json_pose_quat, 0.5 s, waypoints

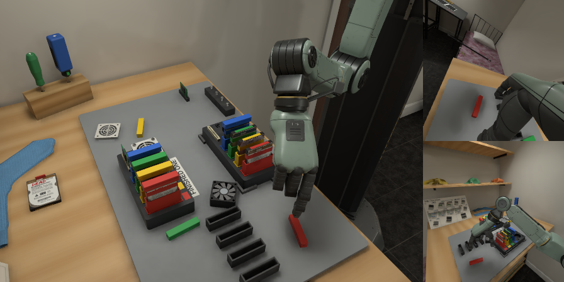R 575 65 114, -1 -1 -100, 79 61 -1, 66, tips 19 -2 149, 20 114 150, 8 53 89, -13 48 79. Base. Camera 1049 238 649, -58 -48 -65, -64 77 0
{"arm": {"position": [0.575, 0.065, 0.114], "rotation": [0.000, 0.440, 0.898, -0.007], "gripper": 0.066, "thumb": [0.019, -0.002, 0.149], "index": [0.020, 0.114, 0.150], "middle": [0.008, 0.053, 0.089], "ring": [-0.013, 0.048, 0.079]}, "base": [0.000, 0.000, 0.000]}

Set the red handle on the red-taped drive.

{"arm": {"position": [0.592, 0.102, 0.056], "rotation": [0.001, 0.357, 0.934, 0.000], "thumb": [0.019, -0.001, 0.149]}}
